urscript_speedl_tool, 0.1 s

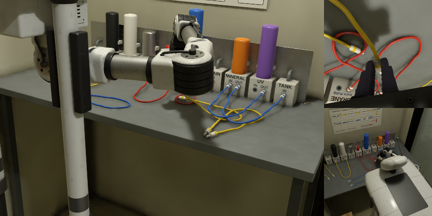R 49 386 1289, -13 90 41, -95 1 -32, 12. Base. Camera 479, 1 36 93, 100 -4 0

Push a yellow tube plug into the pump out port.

speedl(in_tool([-0.115, 0.245, 0.059, 0.50, -0.05, 0.98]), a=5)
rq_move(255)
set_base([0.000, 0.000, 0.00])
